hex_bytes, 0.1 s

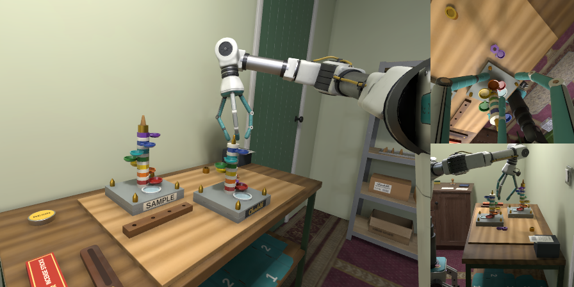R 83 109 742, 18 97 -16, 79 -24 -56, 58, tips 0 -36 200, 31 18 200, -31 17 200. Base. Camera 310, 1 18 98, 100 -7 0

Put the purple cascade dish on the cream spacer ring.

82E7DC86683F856652AAE800800800800800800800800800800800800
